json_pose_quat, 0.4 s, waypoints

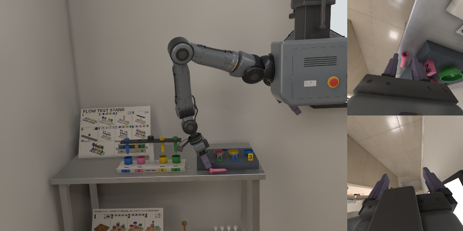R 214 -22 255, -11 -57 -81, 98 -18 0, 94. L 62 458 49, 2 -37 -93, 100 7 -1, 37. Camera -1440 618 606, 98 -1 -20, -2 -100 -5
{"right": {"position": [0.214, -0.022, 0.255], "rotation": [0.194, 0.733, 0.608, -0.236], "gripper": 0.094}, "left": {"position": [0.062, 0.458, 0.049], "rotation": [0.135, 0.670, 0.718, -0.130], "gripper": 0.037}}

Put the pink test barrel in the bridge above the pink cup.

{"left": {"position": [0.063, 0.451, 0.018], "rotation": [0.135, 0.675, 0.714, -0.127]}}
